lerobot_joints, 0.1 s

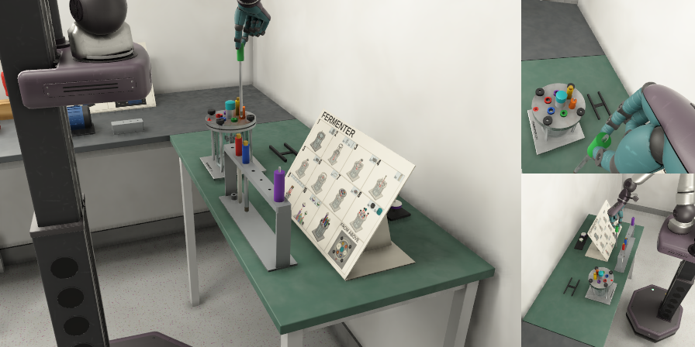R joints 58 31 68 123 15 28 -55, 405 124 453, -21 17 -96, 64 76 -1, 6, tips 15 32 124, 16 61 125, 7 45 63, -10 43 56, -22 42 51. Torso joints 977. Base. Camera 75 -1169 711, 26 86 -43, 96 -28 0
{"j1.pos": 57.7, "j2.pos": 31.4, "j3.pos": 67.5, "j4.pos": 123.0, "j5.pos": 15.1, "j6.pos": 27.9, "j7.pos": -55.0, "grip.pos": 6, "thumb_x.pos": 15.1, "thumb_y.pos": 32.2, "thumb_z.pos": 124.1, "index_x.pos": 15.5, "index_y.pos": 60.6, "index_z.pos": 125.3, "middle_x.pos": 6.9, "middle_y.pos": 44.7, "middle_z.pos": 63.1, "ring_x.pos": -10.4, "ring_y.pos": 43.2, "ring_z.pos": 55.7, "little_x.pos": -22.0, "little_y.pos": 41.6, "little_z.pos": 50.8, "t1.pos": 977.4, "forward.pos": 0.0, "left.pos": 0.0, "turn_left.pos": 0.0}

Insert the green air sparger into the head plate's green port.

{"j1.pos": 37.8, "j2.pos": 30.7, "j3.pos": 59.7, "j4.pos": 122.8, "j5.pos": 17.0, "j6.pos": 15.2, "j7.pos": -43.9, "grip.pos": 0, "thumb_x.pos": 16.2, "thumb_y.pos": 45.4, "thumb_z.pos": 120.4, "index_x.pos": 17.6, "index_y.pos": 47.7, "index_z.pos": 121.1, "middle_x.pos": 6.9, "middle_y.pos": 44.8, "middle_z.pos": 63.0, "ring_x.pos": -10.7, "ring_y.pos": 43.5, "ring_z.pos": 55.5, "little_x.pos": -21.5, "little_y.pos": 41.6, "little_z.pos": 50.8, "t1.pos": 977.4, "forward.pos": 0.0, "left.pos": 0.1, "turn_left.pos": 0.0}
